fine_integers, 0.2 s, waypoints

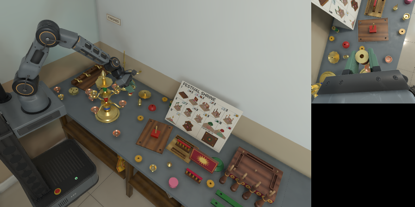R 517 -317 1063, 33 -55 -76, -85 -52 1, 27. Base. Camera -99 -1030 1879, 55 46 -70, 71 -70 9
51692,-31715,106302,23302,-13004,8465,2743,0,0,0

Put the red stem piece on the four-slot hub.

56474,-23240,109933,24482,-11201,9128,2325,0,0,0
